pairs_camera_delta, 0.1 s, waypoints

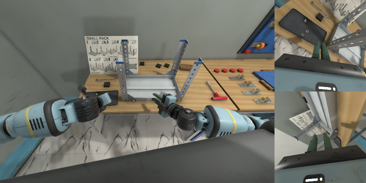R 101 32 584, -50 -41 76, -15 91 39, 21. L -181 38 558, -3 -11 99, 91 -42 -2, 6. Base. Head -10 49. Camera 576, 0 -66 -75

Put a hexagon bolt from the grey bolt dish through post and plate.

R: position x=-13 y=-16 z=+19 rotation rx=+21.3 ry=-5.8 rz=+4.5 | L: position x=+140 y=-13 z=+3 rotation rx=+11.4 ry=+21.9 rz=-26.8 grip=-6 | base forward=+1 left=+0 turn_left=+0.0 | head pan=-0.2 tilt=+0.0
